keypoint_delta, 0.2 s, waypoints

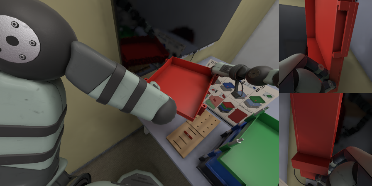R 399 358 458, 35 68 64, -79 -15 59, 0, tips 13 32 104, 21 40 105, 6 42 105, -9 36 47. L 34 383 334, -42 79 44, -60 12 -79, 0, tips 12 -32 104, 20 -41 105, 5 -42 105, -8 -36 47. Base. Camera 707, 0 75 66, 100 0 0

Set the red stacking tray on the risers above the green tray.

R501463502495500505494500503t505533479i492482489m497483489r500500500 L506462491497501494495501495t506464478i493518490m498519487r500501501 B500500500
